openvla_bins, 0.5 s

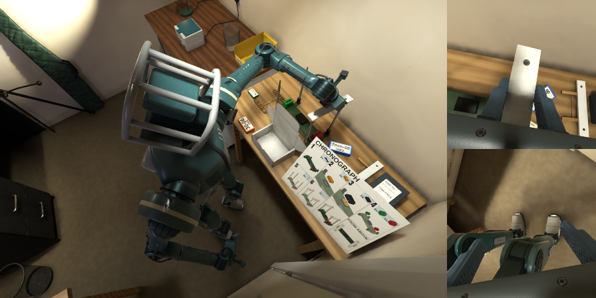R 66 525 1163, 37 8 93, -12 99 -4, 104. L 495 -200 925, 66 7 75, 45 76 -47, 35. Base. Camera 1896, -13 -47 -87

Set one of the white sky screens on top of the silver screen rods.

128 128 128 128 128 128 241 129 132 136 128 128 128 58 128 128 128
